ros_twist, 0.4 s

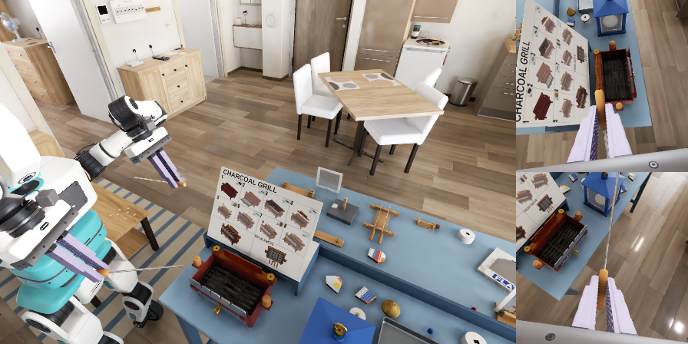R 470 -174 461, 45 6 -89, 14 -99 0, 13. L 476 160 446, 45 -7 -89, -22 -97 -3, 13. Base. Camera 909 -403 984, -22 76 -61, 97 25 -3

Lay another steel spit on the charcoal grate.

right_twist: {linear: {x: 0.000, y: 0.000, z: 0.000}, angular: {x: 0.00, y: 0.00, z: 0.00}}
right_gripper: {position: 0.000}
left_twist: {linear: {x: 0.035, y: -0.094, z: -0.103}, angular: {x: 0.17, y: -0.09, z: -0.65}}
left_gripper: {position: 0.000}
cmd_vel: {linear: {x: 0.000, y: 0.000}, angular: {z: 0.000}}
